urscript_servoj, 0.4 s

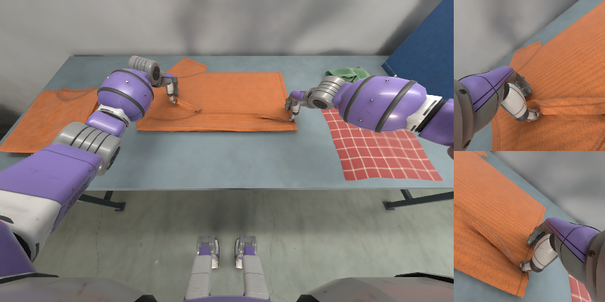R joints 89 52 -92 87 43 -43 56, 584 -267 830, 0 0 -100, 100 1 0, 42, tips 16 19 124, 21 75 125, 4 75 125, -12 76 122. L joints 71 21 -32 55 29 -56 14, 682 237 831, -1 0 -100, -100 -1 1, 42, tips 15 -18 124, 21 -75 125, 4 -75 125, -12 -75 122. Torso joints 456. Base. Head 0 62. Camera 140 0 1322, 47 0 -88, 0 -100 0
servoj([1.5596, 0.9158, -1.6036, 1.5233, 0.7530, -0.7469, 0.9848]) # right
rq_move(144) # right
set_thumb([0.016, 0.019, 0.124]) # right
set_index([0.021, 0.075, 0.125]) # right
set_middle([0.004, 0.075, 0.125]) # right
set_ring([-0.012, 0.076, 0.122]) # right
servoj([1.2324, 0.3721, -0.5659, 0.9518, 0.5030, -0.9802, 0.2458]) # left
rq_move(144) # left
set_thumb([0.015, -0.018, 0.124]) # left
set_index([0.021, -0.075, 0.125]) # left
set_middle([0.004, -0.075, 0.125]) # left
set_ring([-0.012, -0.075, 0.122]) # left
set_torso([0.456])
set_base([0.000, 0.000, 0.0000])
set_head([-0.0006, 1.0834])

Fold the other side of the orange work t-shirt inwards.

servoj([1.5359, 0.8947, -1.5799, 1.4849, 0.6717, -0.7028, 1.0253]) # right
rq_move(143) # right
set_thumb([0.015, 0.019, 0.124]) # right
servoj([1.2022, 0.3580, -0.5592, 0.9594, 0.4301, -0.8356, 0.2894]) # left
rq_move(143) # left
set_thumb([0.015, -0.019, 0.124]) # left
set_index([0.021, -0.076, 0.125]) # left
set_ring([-0.012, -0.075, 0.121]) # left
set_head([0.0001, 1.0820])
